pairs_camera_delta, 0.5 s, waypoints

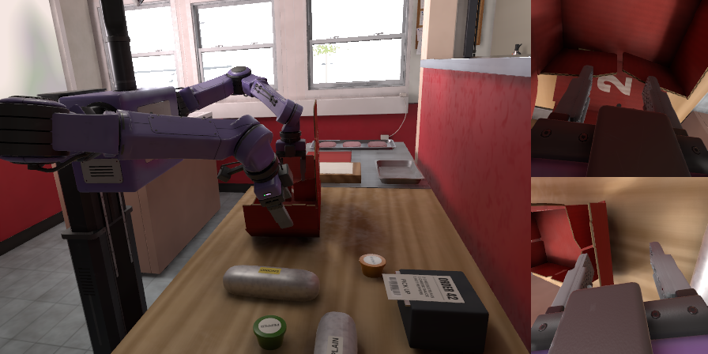R 42 69 815, 36 65 67, 1 71 -70, 70. L 88 -1 1225, 6 96 29, -99 1 15, 62. Base. Camera 1264, -6 -96 -29

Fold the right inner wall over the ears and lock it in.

R: position x=+6 y=+41 z=+0 rotation rx=+3.7 ry=+5.6 rz=+2.4 | L: position x=+2 y=+6 z=+2 rotation rx=-0.1 ry=-0.1 rz=-0.1 grip=-1 | base forward=+0 left=+0 turn_left=+0.0
